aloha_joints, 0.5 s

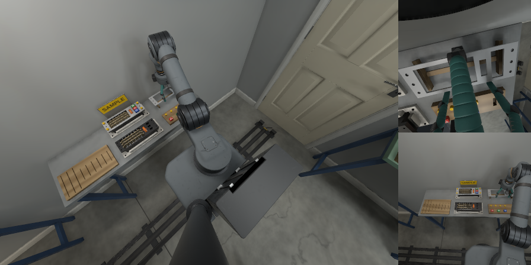R joints 12 2 61 78 -13 47 -57, 651 -135 23, 0 0 -100, 52 -85 1, 123. Torso joints 864. Base. Camera -13 130 799, 32 -27 -91, -64 -77 0
[0.203, 0.028, 1.072, 1.358, -0.221, 0.823, -0.990, 0.96, 0.864, 0.000, 0.000, 0.000]

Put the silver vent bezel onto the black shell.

[0.132, 0.002, 0.808, 1.628, -0.213, 0.822, -0.898, 0.89, 0.864, 0.000, 0.000, 0.000]
